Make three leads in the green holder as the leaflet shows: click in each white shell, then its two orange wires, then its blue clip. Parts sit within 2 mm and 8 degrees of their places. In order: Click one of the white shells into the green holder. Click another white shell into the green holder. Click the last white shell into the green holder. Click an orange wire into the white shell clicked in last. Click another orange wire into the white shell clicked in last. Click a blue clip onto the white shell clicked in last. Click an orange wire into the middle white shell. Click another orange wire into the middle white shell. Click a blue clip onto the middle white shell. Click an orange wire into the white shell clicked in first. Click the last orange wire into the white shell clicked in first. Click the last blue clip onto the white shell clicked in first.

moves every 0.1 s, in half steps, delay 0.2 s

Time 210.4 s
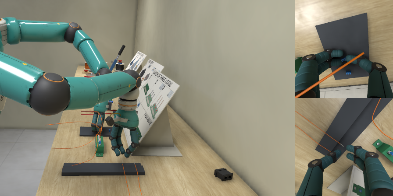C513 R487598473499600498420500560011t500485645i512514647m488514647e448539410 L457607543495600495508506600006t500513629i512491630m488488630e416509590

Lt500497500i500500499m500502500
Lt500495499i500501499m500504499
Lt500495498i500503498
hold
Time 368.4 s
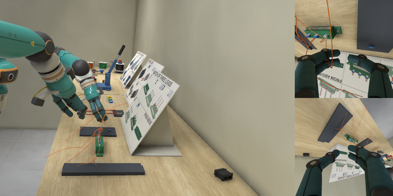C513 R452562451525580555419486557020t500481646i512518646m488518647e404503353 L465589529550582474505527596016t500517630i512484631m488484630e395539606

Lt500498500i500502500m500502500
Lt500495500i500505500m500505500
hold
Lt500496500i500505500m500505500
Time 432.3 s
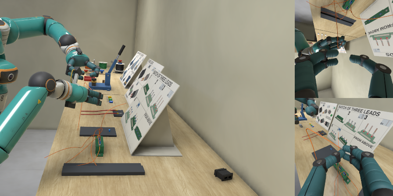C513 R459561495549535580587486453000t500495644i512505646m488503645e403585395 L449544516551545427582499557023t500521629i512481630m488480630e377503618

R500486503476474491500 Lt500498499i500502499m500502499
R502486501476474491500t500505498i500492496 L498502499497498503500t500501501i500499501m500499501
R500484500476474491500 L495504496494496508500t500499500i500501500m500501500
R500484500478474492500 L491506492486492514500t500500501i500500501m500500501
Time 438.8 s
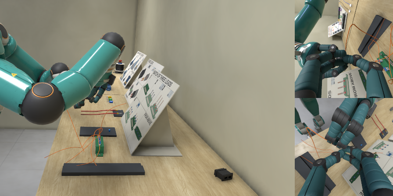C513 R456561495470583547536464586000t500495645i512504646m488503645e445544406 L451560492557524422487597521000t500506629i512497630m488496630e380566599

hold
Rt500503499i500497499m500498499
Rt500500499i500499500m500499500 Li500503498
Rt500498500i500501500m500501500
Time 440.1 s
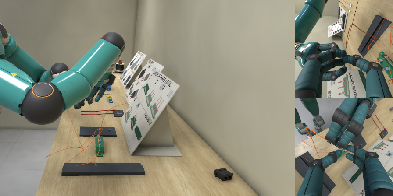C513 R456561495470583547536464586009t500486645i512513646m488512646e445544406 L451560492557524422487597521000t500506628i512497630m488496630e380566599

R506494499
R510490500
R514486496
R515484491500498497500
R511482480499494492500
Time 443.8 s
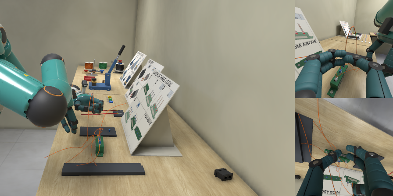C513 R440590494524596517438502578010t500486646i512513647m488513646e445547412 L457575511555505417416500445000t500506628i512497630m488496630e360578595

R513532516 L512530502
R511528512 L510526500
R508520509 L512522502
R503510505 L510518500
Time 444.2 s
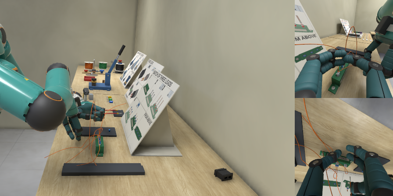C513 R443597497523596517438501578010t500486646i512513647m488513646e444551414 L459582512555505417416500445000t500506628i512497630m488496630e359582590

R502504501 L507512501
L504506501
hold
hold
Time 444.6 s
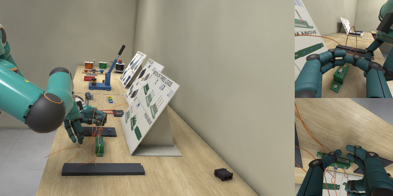C513 R444600499523596517438501578010t500486646i512513647m488513646e444552415 L461586512555505417416500445000t500506628i512497630m488496630e360584588

hold
L500502503
L501502506498500499500
L501502508497502497500
L501504511497502495500
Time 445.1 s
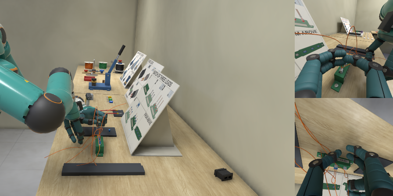C513 R444600499524596517438501578010t500486646i512513647m488513646e444552415 L462586512555505417417500445000t500506628i512497630m488496630e360584587

L504506511497500495500
L509508508498500496500
L510508503
L511508499
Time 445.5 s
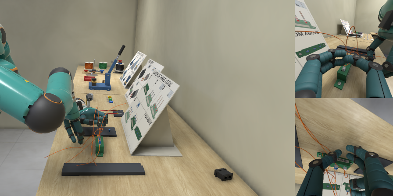C513 R444600499523596517438501578010t500486646i512513647m488513646e444552415 L462587515555501416416502445000t500506628i512497630m488496630e359586585

L508506496
L506506492
L503506490
L500504490
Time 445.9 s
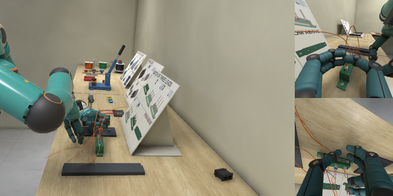C513 R444600499524596517438501578010t500486646i512513647m488513646e444552415 L464589514554501416416502446000t500506628i512497630m488496630e360587583

L498504493
hold
L496502499
hold
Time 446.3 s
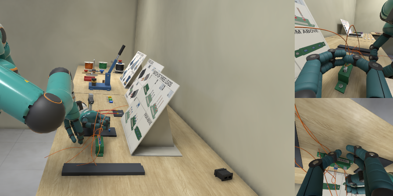C513 R444600499524596517438501578010t500486646i512513647m488513646e444552415 L465590513554501416416502446000t500506628i512497630m488496630e361588582

hold
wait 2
L500502500
L500504500500498500500
L501504498
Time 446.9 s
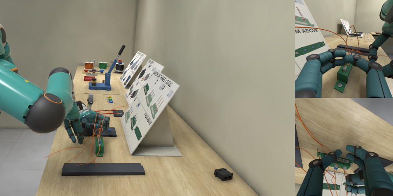C513 R444600499524596517438501578010t500486646i512513647m488513646e444552415 L464590513554501416416502446000t500506628i512497630m488496630e360588582

L501506498501498498500
L500506500
L499508502
L500506500
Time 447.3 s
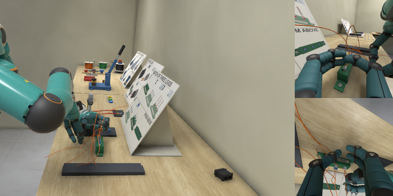C513 R444600499524596517438501578010t500486646i512513647m488513646e444552415 L464591512555501417417503445000t500506628i512497630m488496630e360588581

L500506500
hold
hold
hold
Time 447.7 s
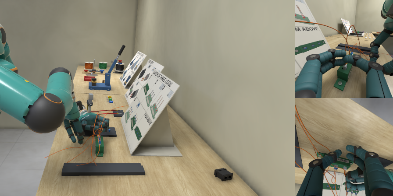C513 R444600499524596517438501578010t500486646i512513647m488513646e444552415 L464592512556501417417503444000t500506628i512497630m488496630e360589580

L500506500t500495497i500505497m500505497
L500510500
L500512500
L500514500
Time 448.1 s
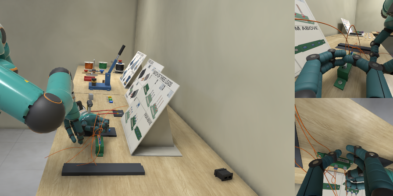C513 R444600499524596517438501578010t500486646i512513647m488513646e444552415 L464593512556501417417503444000t500505628i512497630m488496630e360589580

L499512502500500503500
hold
hold
hold
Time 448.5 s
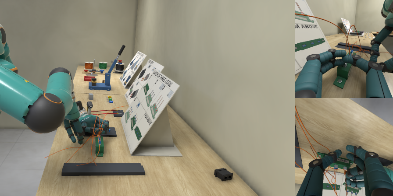C513 R444600499523596517438501578010t500486646i512513647m488513646e444552415 L464594512556501417417503444000t500505628i512497630m488497630e359589579

hold
Lt500497498i500504498m500504498
Lt500502499i500498499m500498499
Lt500508501i500491500m500492500
Lt500510502i500489501m500489501
Lt500510502i500489501m500491501
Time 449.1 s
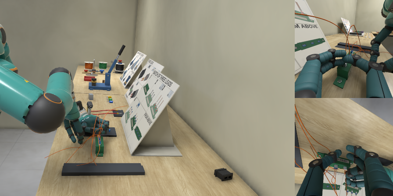C513 R444600499523596517438501578010t500486646i512513647m488513646e444552415 L464594512556501417417502445000t500506628i512496630m488496630e359589579

Lt500508502i500494501
Lt500506501i500498500
Lt500505501
L498502499503500500500
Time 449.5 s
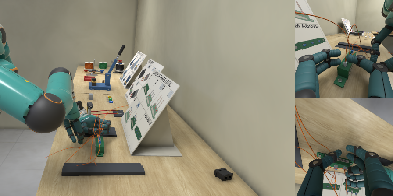C513 R444600499524596517438501578010t500486646i512513647m488513646e444552415 L464594513556501417417502444012t500515629i512486631m488486630e359589579

L498502499509500502500
L498500499518502507500t500503502
L498498499528502510500
L496496499537502512500t500502502
L496494499541504516500e563404590
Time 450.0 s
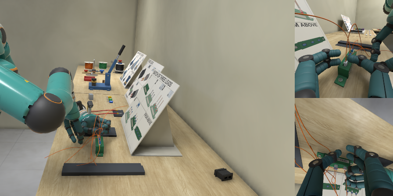C513 R444600499524596517438501578010t500486646i512513647m488513646e444552415 L464594513555508417417504445014t500517629i512486631m488486630e361587584

L497494500543504517500t500501502
L497494500544504515500
L498494499543504517500
L500494500543506517500
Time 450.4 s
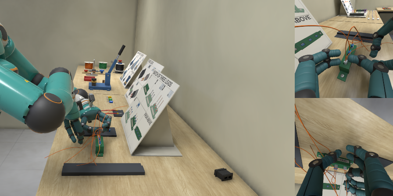C513 R444600499524596517438501578010t500486646i512513647m488513646e444552415 L464594512552533421415510448013t500516629i512486631m488486630e373569600

L501492498543506517500t500501501
L501492498542508518500
L500494497542508518500
L503494497542508518500t500499499
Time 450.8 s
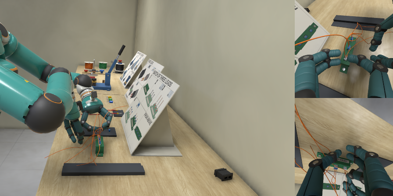C513 R444600499524596517438501578010t500486646i512513647m488513646e444552415 L463593513542565437411515457013t500516630i512486631m488486630e386559601

L503492497540510520500
L501492496540510520500
L500494497540510520500
L500496497539512521500
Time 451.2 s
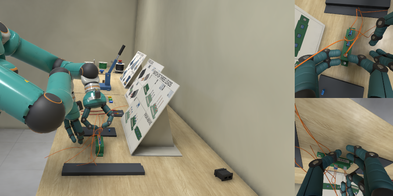C513 R444600499524596517438501578010t500486646i512513647m488513646e444552415 L463592513528587458407514467013t500516630i512486631m488486630e401550595

L500494497538512523500
L501494496536510522500
L501496496530508517500
L500498497520506511500
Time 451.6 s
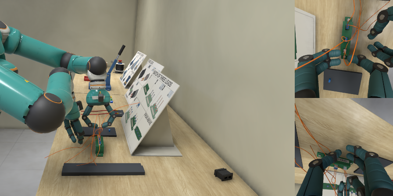C513 R444600499524596517438501578010t500486646i512513647m488513646e444552415 L463592513510598484403507478013t500516630i512486631m488486630e415541583

L500500500511502506500
hold
hold
hold
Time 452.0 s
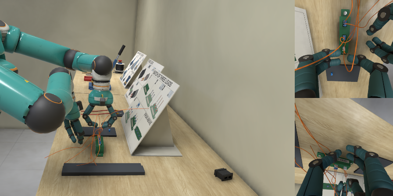C513 R444600499524596517438501578010t500486646i512513647m488513646e444552415 L463591512501600500401501483013t500516630i512486631m488486630e421537574

hold
hold
hold
hold
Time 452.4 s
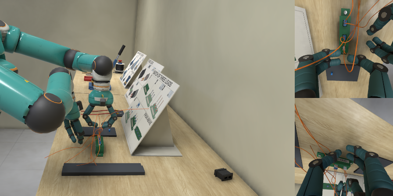C513 R444600499524596517438501578010t500486646i512513647m488513646e444552415 L463591512501600500402501483013t500516630i512486631m488486630e421537574

hold
Lt500499500i500501500m500501500
Lt500495500i500505500m500505500
hold
Lt500495500i500505500m500505500
Lt500496500i500505500m500505500
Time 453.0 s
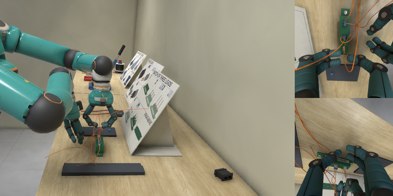C513 R444600499524596517438501578010t500486646i512513647m488513646e444552415 L463591512501600500402501483010t500514630i512487631m488487630e421537574

Lt500496500i500505500m500505500
Lt500496500i500505500m500505500
Lt500496500i500505500m500505500
Lt500496500i500505500m500505500
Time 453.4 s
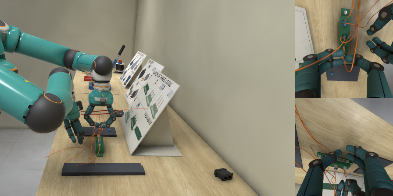C513 R444600499524596517438501578010t500486646i512513647m488513646e444552415 L463591512501600500402501483000t500509630i512493631m488493631e421537574

L503500500t500495500i500505500
L506498499t500499499i500501499m500501499
L508498499t500495496i500504497m500505497
L508498499t500490492i500508494m500509494
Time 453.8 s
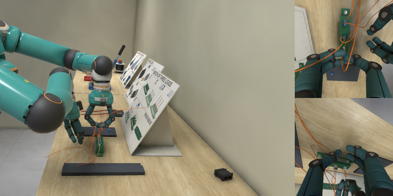C513 R444600499524596517438501578010t500486646i512513647m488513646e444552415 L463591513501600500402501483000t500506631i512497631m488497631e421537574

L507500501t500486489i500512492m500512492
L507502501t500486490m500512493
L504506501
L503510500m500510494
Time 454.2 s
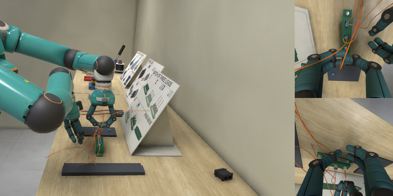C513 R444600499524596517438501578010t500486646i512513647m488513646e444552415 L465591512500600500402500483000t500504629i512499630m488499630e422537573

L502516501
L500518500
L496522502
L496528502500500503500t500489493
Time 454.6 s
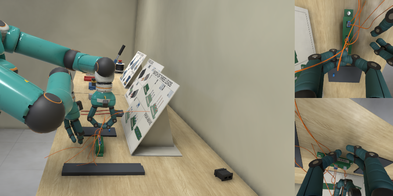C513 R444600499524596517438501578010t500486646i512513647m488513646e444552415 L465592512501600500402501483000t500503628i512500629m488500630e422538573

L496532505m500509494
L495538503t500491496
L495540503i500508496
L496534505i500508496m500508496
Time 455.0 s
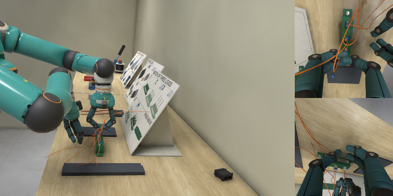C513 R444600499524596517438501578010t500486646i512513647m488513646e443552415 L464593512501600499401501483000t500501624i512501628m488501628e421539573

L496534505
hold
hold
Li500504498
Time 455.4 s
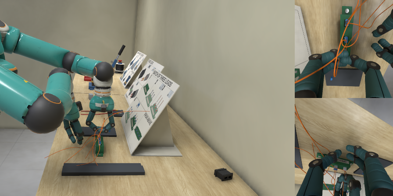C513 R444600499523596517438501578010t500486646i512513647m488513646e443552415 L464596512500600499401500483000t500499624i512504626m488501628e421540573

hold
hold
Li500504497
hold
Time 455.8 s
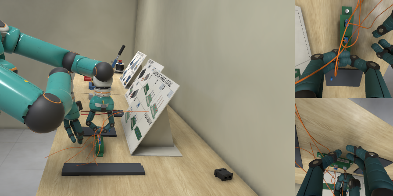C513 R444600499524596517438501578010t500486646i512513647m488513646e444552415 L464596512501600499401500483000t500499624i512505627m488501628e421540573

hold
hold
L497510503t500494498i500502498m500506497
L497504503t500504502i500492501m500496500
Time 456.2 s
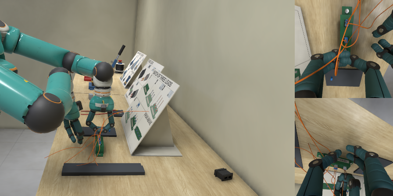C513 R444600499524596517438501578010t500486646i512513647m488513646e444552415 L464596512501600499401501483000t500499624i512505627m488501628e421540573

L500504503t500517505i500479503m500483502
Lt500524506i500475503m500477503
Lt500525507
Lt500525506i500484503m500485503
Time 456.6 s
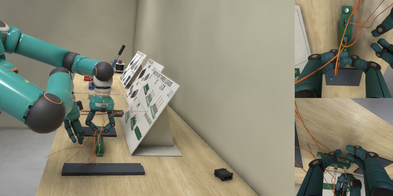C513 R444600499524596517438501578010t500486646i512513647m488513646e444552415 L464596513500600500401500483000t500502623i512499626m488497626e421540573

Lt500520505i500493501
Lt500517503
Lt500513503
hold
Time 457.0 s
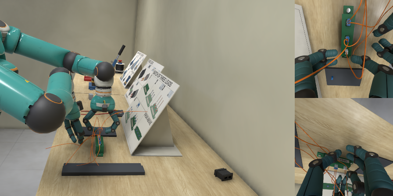C513 R444600499524596517438501578010t500486646i512513647m488513646e444552415 L465596513500600500402500483030t500525628i512478630m488478631e421540573

Lt500507503
Lt500505503
Lt500504503
Lt500503503
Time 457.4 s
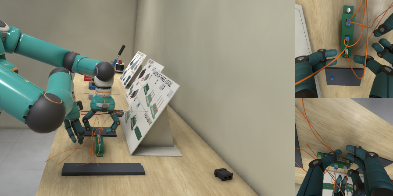C513 R444600499524596517438501578010t500486646i512513647m488513646e444552415 L465596513500600500402500483036t500530629i512478631m488477631e421540573

Lt500502503
Lt500502503
Lt500503503
Lt500503503
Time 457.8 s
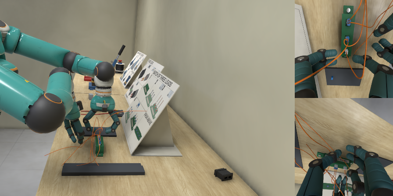C513 R444600499524596517438501578010t500486646i512513647m488513646e444552415 L465596513500600500402500483032t500526629i512478631m488477631e421540573

hold
hold
hold
hold
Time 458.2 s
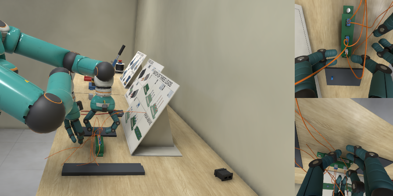C513 R444600499524596517438501578010t500486646i512513647m488513646e444552415 L465596513500600500402500483029t500524630i512478631m488477631e421540573

hold
hold
hold
Lt500506502
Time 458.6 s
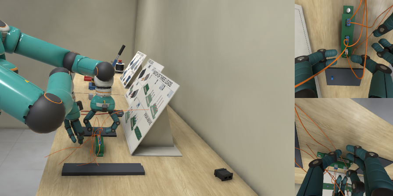C513 R444600499523596517438501578010t500486646i512513647m488513646e444552415 L465596513500600500402500483029t500524630i512478631m488477631e421540573

hold
hold
hold
hold
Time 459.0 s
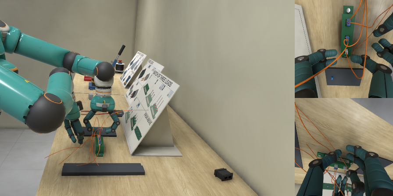C513 R444600499523596517438501578010t500486646i512513647m488513646e444552415 L465596513500600500402500483029t500524630i512478631m488477631e421540573

hold
hold
hold
Lt500507502
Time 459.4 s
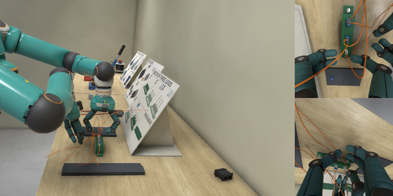C513 R444600499523596517438501578010t500486646i512513647m488513646e444552415 L465596513500600500402500483029t500524630i512478631m488477631e421540573

hold
hold
hold
hold
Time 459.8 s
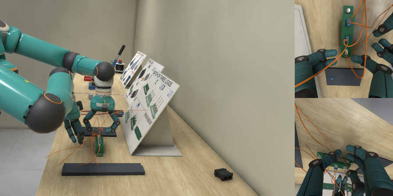C513 R444600499523596517438501578010t500486646i512513647m488513646e444552415 L465596513500600500402500483030t500524630i512478631m488477631e421540573

hold
hold
hold
Lt500505502
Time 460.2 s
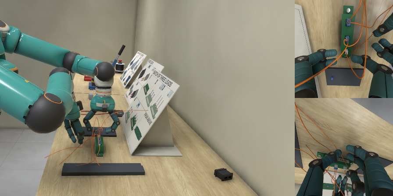C513 R444600499523596517438501578010t500486646i512513647m488513646e444552415 L465596513500600500402500483030t500525629i512478631m488477631e421540573

hold
hold
hold
Lt500505503
